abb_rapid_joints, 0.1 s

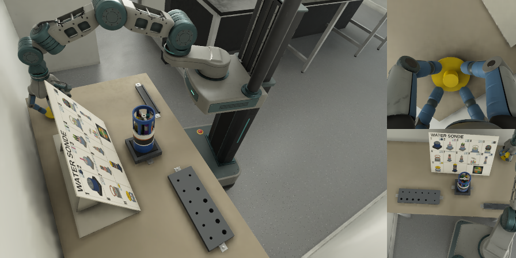R joints 16 -20 64 59 0 57 -11, 728 -10 33, 0 0 -100, 97 25 0, 52, tips 0 -36 157, 35 0 157, 0 35 157, -35 0 157. Torso joints 590. Camera 525 795 819, -32 -57 -76, -94 31 16
MoveAbsJ [15.7,-19.5,64.3,59.2,-0.3,56.7,-10.6], vmax, fine, tool0;
g_MoveTo 52.2;
Set_thumb [0.0,-36.1,156.8];
Set_index [35.3,0.0,157.0];
Set_middle [0.0,35.1,157.1];
Set_ring [-35.0,0.0,156.9];
Set_torso [589.6];

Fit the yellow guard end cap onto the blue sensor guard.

MoveAbsJ [15.7,-19.5,64.5,59.3,-0.2,56.2,-10.5], vmax, fine, tool0;
g_MoveTo 43.7;
Set_thumb [0.0,-30.9,156.2];
Set_index [27.9,0.0,155.3];
Set_middle [0.0,27.8,155.3];
Set_ring [-28.8,0.0,155.7];
